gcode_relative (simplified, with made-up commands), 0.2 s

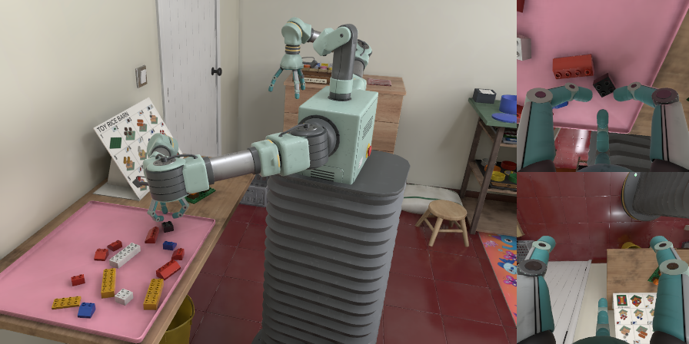R 327 -428 331, 0 0 -100, 35 94 0, 142, tips 0 -82 147, 71 41 147, -71 41 147. L 477 254 53, 0 0 -100, 75 -66 0, 33, tips 0 25 132, 21 -13 132, -21 -12 132. Base. Camera -251 1230 777, 36 -83 -42, -91 -41 3

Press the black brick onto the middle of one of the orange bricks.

T2 G91 G1 X0.1 Y-0.3 Z-10.3 A0.0 B0.0 C0.0 S33.2
